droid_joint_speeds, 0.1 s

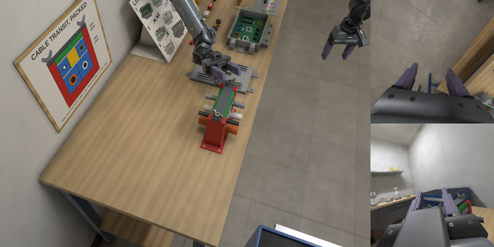R joints -19 8 -16 72 50 54 34, 392 -317 209, 90 -18 40, -19 -98 0, 46. L joints 67 22 -105 70 -60 -12 -78, 490 151 121, 0 0 -100, -58 -81 0, 70. Torso joints 783. Base. Camera 872 -835 894, -47 33 -81, 57 82 0

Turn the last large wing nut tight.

[-0.41, 0.36, -0.31, 1.29, -0.19, -1.95, -0.80, 0.51, 0.00, 0.00, 0.00, 0.00, 0.00, 0.00, 0.00, 0.26, -0.001, 0.000, 0.000, 0.00]
